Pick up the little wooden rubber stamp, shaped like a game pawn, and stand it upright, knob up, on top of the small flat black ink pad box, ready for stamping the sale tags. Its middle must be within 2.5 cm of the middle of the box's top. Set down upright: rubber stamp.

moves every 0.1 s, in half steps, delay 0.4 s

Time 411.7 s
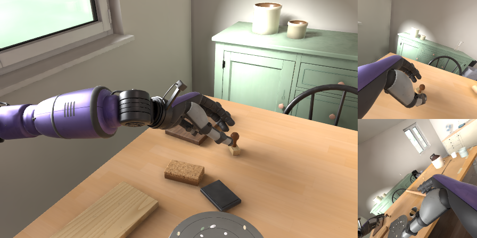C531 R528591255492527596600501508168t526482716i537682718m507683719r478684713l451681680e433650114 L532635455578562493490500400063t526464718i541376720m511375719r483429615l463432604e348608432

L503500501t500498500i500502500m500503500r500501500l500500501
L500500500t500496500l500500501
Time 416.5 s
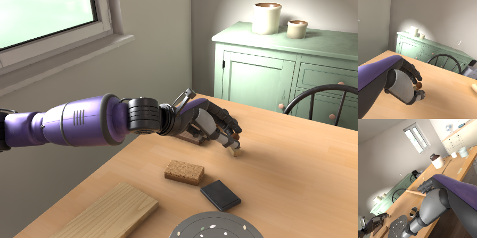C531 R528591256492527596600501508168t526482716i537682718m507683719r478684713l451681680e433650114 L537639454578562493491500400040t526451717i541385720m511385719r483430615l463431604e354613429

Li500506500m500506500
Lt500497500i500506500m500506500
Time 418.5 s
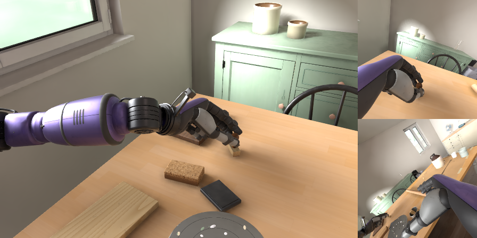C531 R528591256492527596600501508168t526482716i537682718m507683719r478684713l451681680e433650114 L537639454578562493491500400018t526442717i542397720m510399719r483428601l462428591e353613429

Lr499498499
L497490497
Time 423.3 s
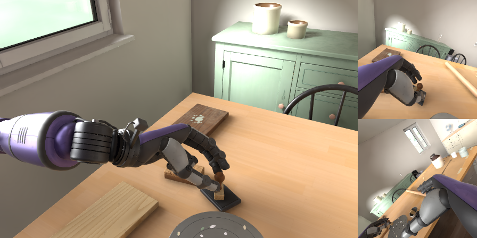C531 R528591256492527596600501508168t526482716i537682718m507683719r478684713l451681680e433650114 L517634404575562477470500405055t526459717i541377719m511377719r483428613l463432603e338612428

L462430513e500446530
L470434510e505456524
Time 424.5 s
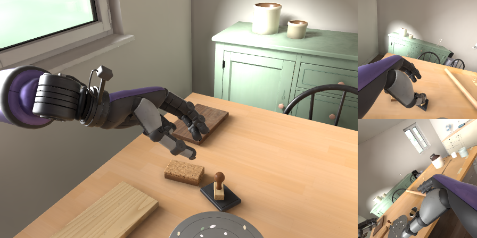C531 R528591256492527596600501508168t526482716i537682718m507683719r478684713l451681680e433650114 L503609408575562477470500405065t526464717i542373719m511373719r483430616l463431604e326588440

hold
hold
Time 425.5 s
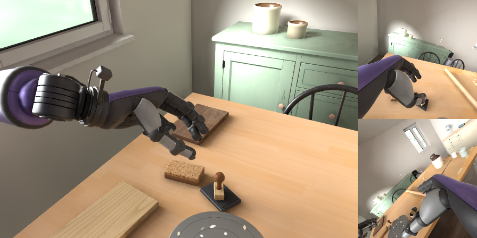C531 R528591256492527596600501508168t526482716i537682718m507683719r478684713l451681680e433650114 L503609408575562477470500405065t526464717i542373719m511373719r483430616l463431604e326588440

hold
hold
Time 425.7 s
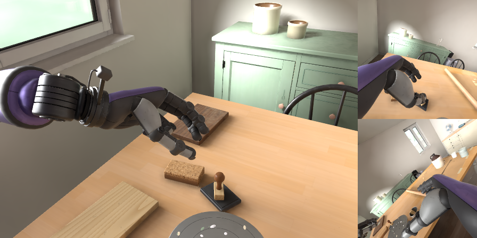C531 R528591256492527596600501508168t526482716i537682718m507683719r478684713l451681680e433650114 L503609408575562477470500405065t526464717i542373719m511373719r483430616l463431604e326588440

done
